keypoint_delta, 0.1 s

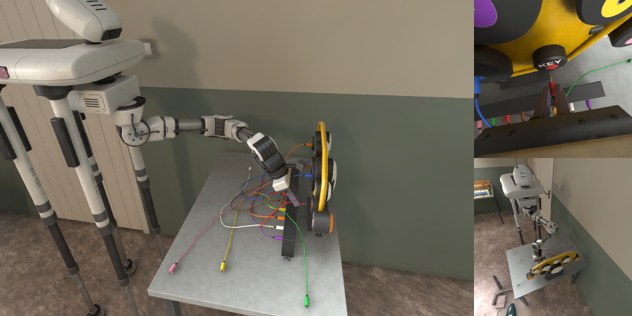R 184 619 760, 49 87 -11, -22 0 -98, 11. Base. Camera 1517, -2 50 86, 100 3 0

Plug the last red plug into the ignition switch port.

R502500499496500489501500509
